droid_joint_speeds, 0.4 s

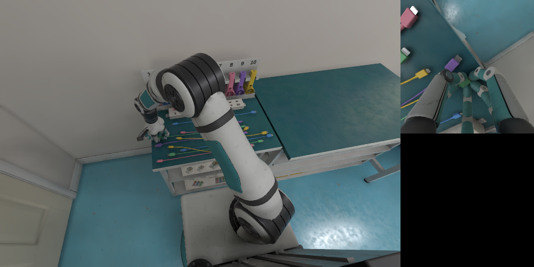R joints -34 39 98 0 43 35, 525 312 14, 0 0 -100, 100 -2 0, 14, tips 0 -15 146, 19 -5 145, 8 12 146, -8 13 146, -24 -8 145. Torso joints 622. Base. Head -10 56. Camera 12 176 756, 55 -10 -83, -17 -99 0

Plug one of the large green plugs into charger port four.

[-0.01, -0.02, 0.00, 0.00, 0.02, 0.01, 1.00, 0.000, 0.006, -0.002, -0.009, 0.002, -0.005, -0.005, -0.007, -0.005, 0.003, -0.008, -0.005, 0.011, 0.001, -0.004, 0.000, 0.000, 0.000, 0.000, 0.00, 0.00]
